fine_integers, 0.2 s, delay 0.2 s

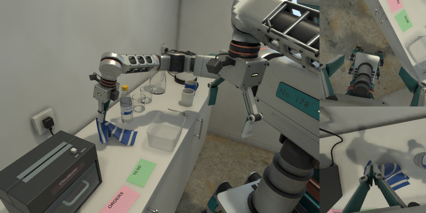R 736 -427 137, 24 -10 -96, -65 -75 -9, 2. L 419 -14 349, 0 0 -100, 0 -100 0, 144. Camera 745 336 656, -30 -80 -53, -94 33 3
73614,-42748,13660,29047,-10969,4184,235,41865,-1365,34867,31400,34,-18,14399

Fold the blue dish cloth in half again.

75221,-41920,11725,28030,-10020,3745,427,41854,-1350,34862,31402,40,-24,14400
